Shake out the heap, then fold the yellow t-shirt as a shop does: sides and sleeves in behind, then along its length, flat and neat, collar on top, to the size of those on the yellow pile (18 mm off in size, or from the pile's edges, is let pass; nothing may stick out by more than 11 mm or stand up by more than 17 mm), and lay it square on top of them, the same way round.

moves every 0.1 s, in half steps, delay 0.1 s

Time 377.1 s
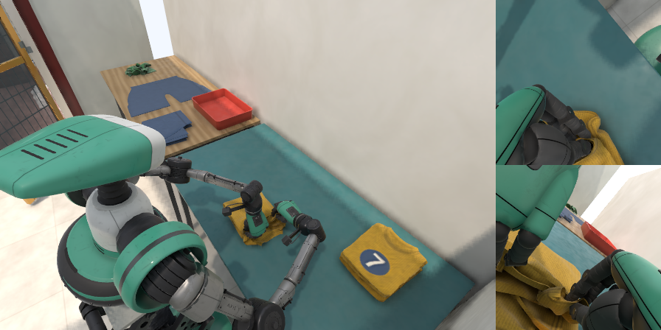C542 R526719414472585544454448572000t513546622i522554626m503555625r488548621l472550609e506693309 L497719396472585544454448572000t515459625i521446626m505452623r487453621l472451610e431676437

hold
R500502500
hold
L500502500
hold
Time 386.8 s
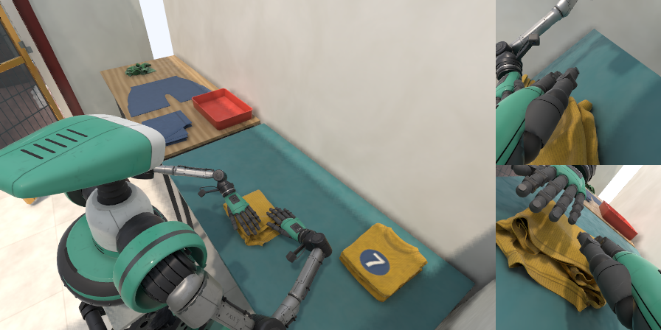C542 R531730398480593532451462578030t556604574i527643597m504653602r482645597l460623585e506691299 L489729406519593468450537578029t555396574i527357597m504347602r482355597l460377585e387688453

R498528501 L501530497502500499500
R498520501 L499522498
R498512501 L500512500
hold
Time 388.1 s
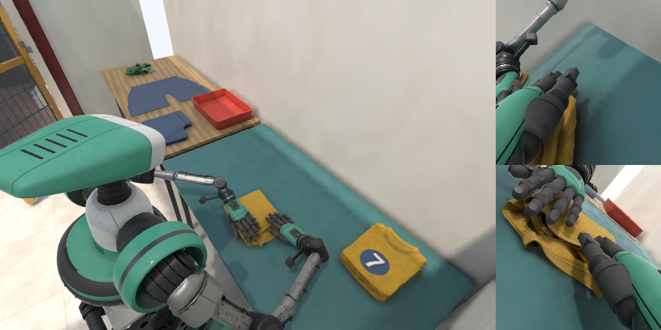C542 R530737398479593531450462578030t555604574i527644597m504653602r482645597l460623585e505692301 L489737406520593469450537578029t555396574i527357597m504347602r482355597l460377585e387690451

R500510500 L500516500
R500510500 L500516500
R500512500 L500516500
R500512500 L497516499
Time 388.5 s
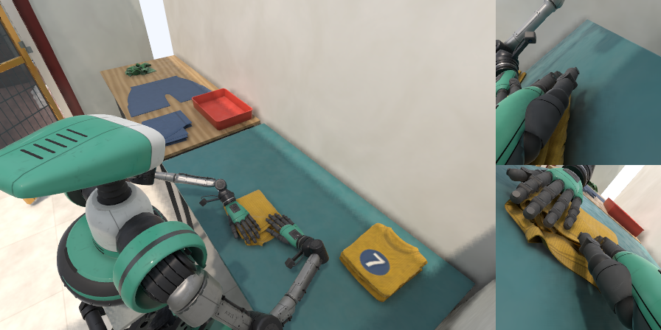C542 R530739398479593532450462578030t555604574i527644597m504654602r482645597l460623585e504693302 L489740406520593469450537578029t555396574i527357597m504347602r482355597l460377585e388691450

R500510500 L498516501
R500510500 L500516500
R500510500 L500516500
R500510500 L500514500
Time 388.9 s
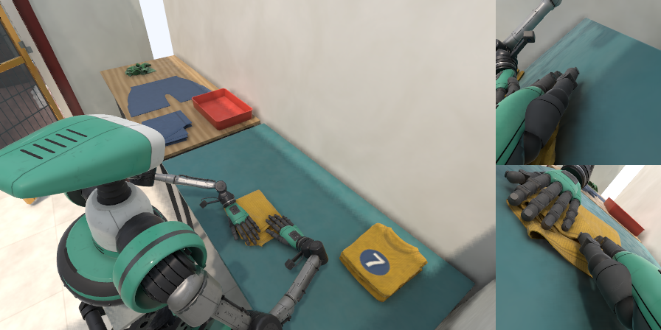C542 R530740399479593532450462578030t555604574i527644596m504654601r482645597l460623585e504693302 L489743406520593468450537578030t555396574i527357597m504346601r482355597l460377585e388692449

R500512500m500499501 L500514500
R500512500 L498514501m500502502r500501501l500501501
R502510499i499499502 L498514501
R502512499m500498502 L500516500m500503503r500502502
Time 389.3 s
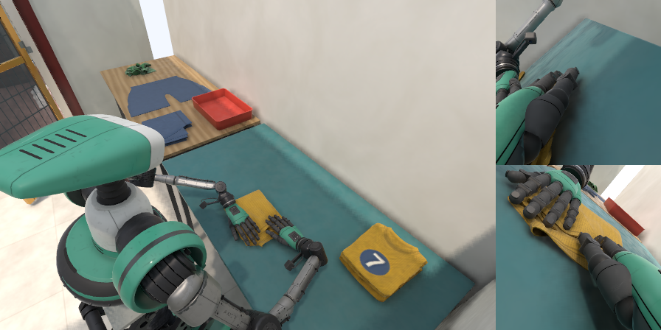C542 R530742399479592532450462578031t555604574i527645595m504655600r482646596l460623585e504694303 L489744406521592468451539578031t555396574i527356596m504345600r482354596l460376584e388693448

R500512500i499498503m500497503 Lm500503504l500502502
R500512500i500499501r500498503 L497516499m500504505
R500514500m501496504
R500514500i500499501m501496505r501497504 L498518501t501500500i500502502r500503503l500503503
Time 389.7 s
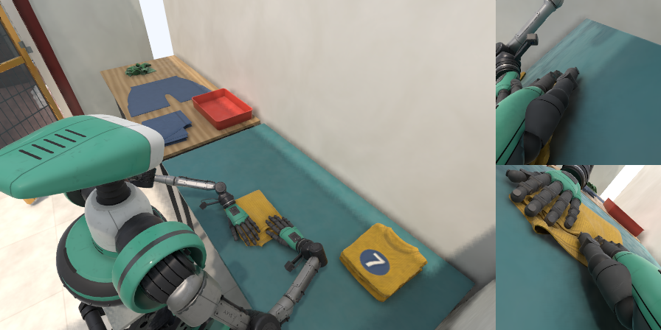C542 R530742399479592533450461577031t555604574i527645595m504655599r482647596l460623585e503694303 L489744406522592468451539578031t555396574i527356596m504345599r482354596l460376584e388693448

R500514500 Lm500505506
R500516500m500495506r500497503 L498518501
Ri500499500r500497503 Li500502503m500506507r500503504l500503504
R500516500i500498500m500494507r500496504
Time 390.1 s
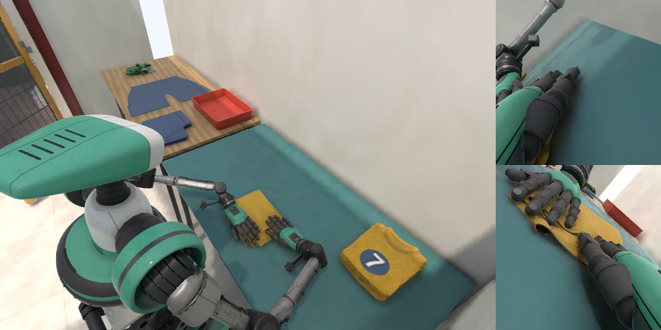C542 R530743399479592534450460577031t555604574i527645595m504655600r482646596l460623585e503694303 L489744406523592467451540578031t556396574i527356596m504345600r482354596l460377584e388693447

Lt499500500l501503504
Ri500499500 Lm500506507
Ri500497502m501493508r501495505 Lm501507507
Ri500496504 Li500503503
Ri500495505m501492509 Lm500507507r500503504
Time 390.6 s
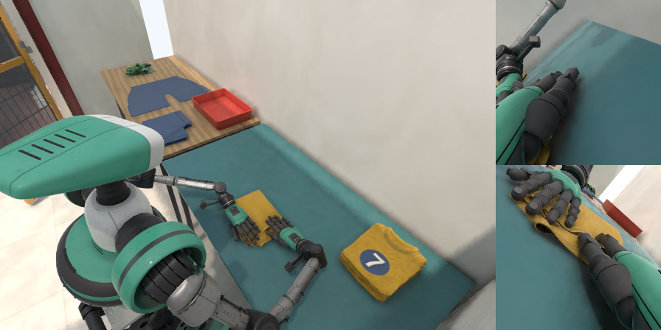C542 R530743399479592534450460577031t555604574i527645593m504655600r482646596l460623585e503695303 L489744406523592467451540578030t555396574i527356597m504346601r482355597l460377585e388693447

Rr500495506 Lm500507508l500503504
R501514497i499495505m501492509 Li500502502
R501506497492500497500i499495506m501492509r500495506 L496512502r500503503
R501498497i499495506m501492509 L498502501504500509500l500502502
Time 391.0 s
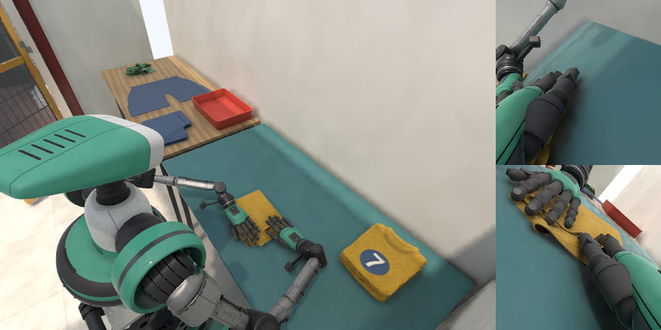C542 R530742399479591534450460577030t555604574i527643595m504654601r482645597l460623585e503695303 L489744406523592467451540578029t555396574i527357597m504346602r482355597l460377586e388693447

R502488499492500497500i500495506m501492508 L500488500r501503502l500501501
R502476499492500497500i500496505 L500472500504500509500l501501500
R502462499492500497500m500495504r500498502 L500456500i500499499r500500499l501501500
R501450502494500496500i500500501m500498501r500501499 L503444501503500505500m500499499r500498498l500499499
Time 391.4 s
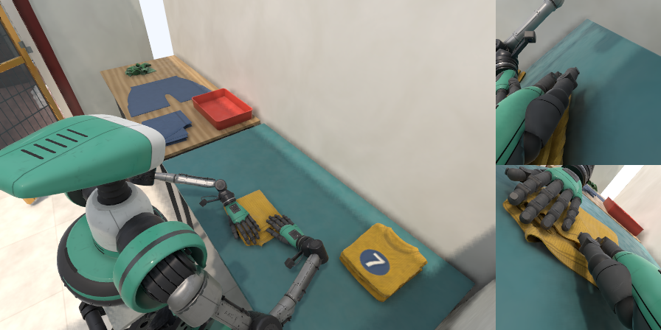C542 R531738398480593531450463578024t555604574i527639601m505648608r483641602l460623585e504693302 L489739406519593469450536578026t555396574i527358599m504352608r483358600l460379587e388692449

R502446504i500503497m500503497r500503496 L501440502i500498498m500495495l499498498
R502448504i500504496m499506494r500504496 L499440503m500495494r500498499
R502448504i500504496m499506494 L500442504m500496496r500499499
R503450505 L501444506e503476519
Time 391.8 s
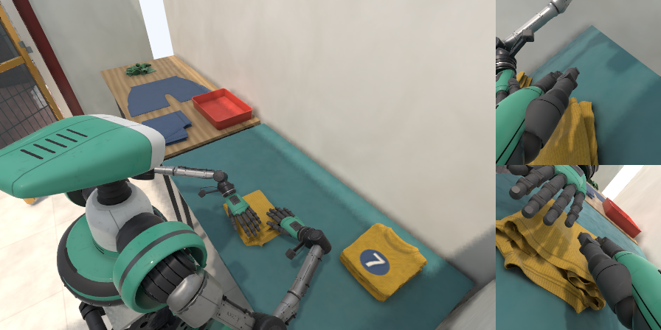C542 R531726399481594529450466579027t555604574i527642598m505651605r483645598l460623585e507690300 L489726406517594470449534579029t555396574i527356597m504348603r483355598l460377585e388687453

R501458506 L499452507e503478519
R501466506 L497462508e500482513
R500474504 L499472507
R501482502 L500480504
